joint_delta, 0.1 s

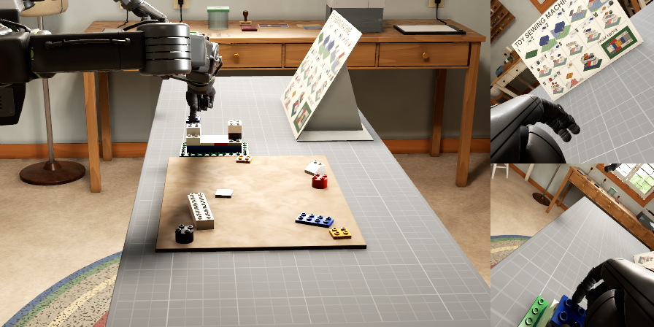R joints 95 25 -105 93 103 -38 -8, 503 46 76, -7 5 -100, 32 95 3, 16, tips 14 19 91, 14 58 92, 5 38 53, -9 35 47, -18 35 43. L joints 122 81 -109 119 77 -69 41, 483 340 202, 0 -1 -100, -100 1 0, 44, tips 13 -11 104, 20 -67 105, 5 -67 105, -9 -34 55, -18 -32 50. Torso joints 639. Base. Camera 75 -1644 565, 30 90 -32, 95 -31 0

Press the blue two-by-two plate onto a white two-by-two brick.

R500501501499501499498485t500503498i501494498m500500500r500500500l500500500 L500500500500500500500501t500500500i500500500m500500500r500500500l500500499 B500500500
